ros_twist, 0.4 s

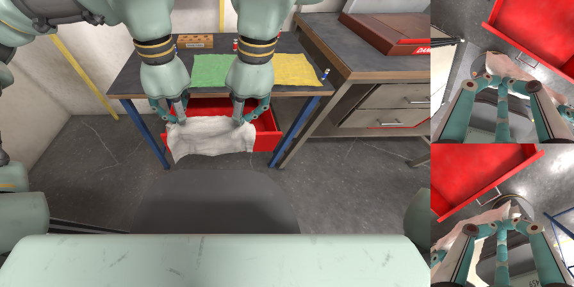R 364 -82 916, 1 0 -100, -87 -50 -1, 0, tips 0 -8 144, 10 4 143, -5 2 144. L 364 80 917, 1 -1 -100, 87 -50 1, 1, tips 0 8 145, 11 -5 145, -5 -2 144. Base. Head 0 55. Camera 97 -17 1189, 57 1 -82, 0 -100 -1

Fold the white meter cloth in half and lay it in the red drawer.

right_twist: {linear: {x: -0.003, y: 0.000, z: -0.001}, angular: {x: 0.00, y: 0.00, z: 0.00}}
right_gripper: {position: 0.000}
right_thumb: {thumb_x: 0.000, thumb_y: 0.000, thumb_z: 0.000}
right_index: {index_x: 0.000, index_y: 0.000, index_z: 0.000}
right_middle: {middle_x: 0.000, middle_y: 0.000, middle_z: 0.000}
left_twist: {linear: {x: -0.001, y: 0.001, z: 0.000}, angular: {x: 0.00, y: 0.00, z: 0.00}}
left_gripper: {position: 0.000}
left_thumb: {thumb_x: 0.000, thumb_y: 0.000, thumb_z: 0.000}
left_index: {index_x: 0.000, index_y: 0.000, index_z: 0.000}
left_middle: {middle_x: 0.000, middle_y: 0.000, middle_z: 0.000}
cmd_vel: {linear: {x: 0.000, y: 0.000}, angular: {z: 0.000}}
head: {pan: 0.00, tilt: 0.00}
